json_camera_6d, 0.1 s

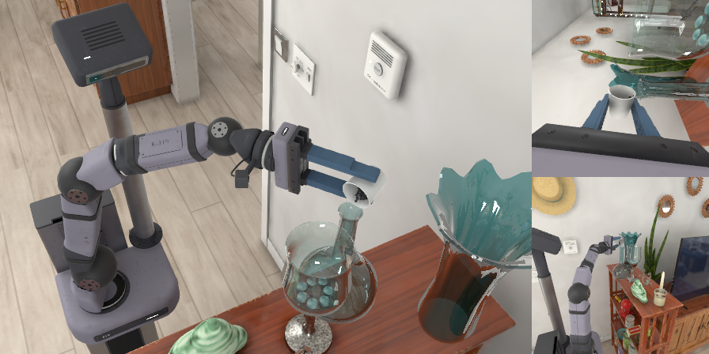R 171 14 889, 89 32 -31, 6 62 78, 48. Camera 943, 1 -69 -72
{"arm": {"position": [0.171, 0.014, 0.889], "rotation": [-0.444, 0.717, -0.537, 0.055, 0.620, 0.782], "gripper": 0.048}}

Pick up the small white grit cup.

{"arm": {"position": [0.170, 0.014, 0.887], "rotation": [-0.439, 0.750, -0.494, 0.090, 0.584, 0.807], "gripper": 0.035}}
